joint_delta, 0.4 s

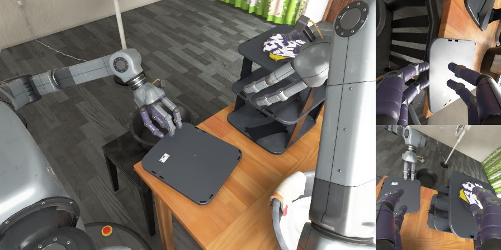R joints 79 53 -39 96 116 -91 32, 656 -168 1091, 15 75 -64, 92 14 37, 151, tips 22 -87 176, 22 87 176, -22 87 176, -22 -87 176. L joints 25 58 -25 120 -91 74 -36, 504 75 786, 15 -63 -77, 18 -74 64, 41, tips 22 30 176, 22 -30 176, -22 -31 176, -22 30 176. Torso joints 410. Camera 138 -440 1453, 46 53 -72, 76 -65 1

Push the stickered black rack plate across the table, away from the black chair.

L560431436499437512564500i500500500m500501500r500500500
